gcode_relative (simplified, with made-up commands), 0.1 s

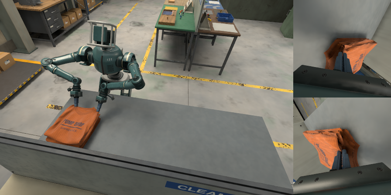R 451 -143 888, 67 15 -73, -73 0 -68, 4. L 456 63 891, 67 -15 -73, 73 -1 68, 2. Base. Camera 1221 631 1906, -70 -15 -70, -23 97 3

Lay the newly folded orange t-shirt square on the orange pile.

T1 G91 G1 X0.0 Y0.0 Z0.0 A0.0 B0.0 C0.0 S5.5
T2 G91 G1 X0.0 Y0.0 Z0.0 A0.0 B0.0 C0.0 S0.2
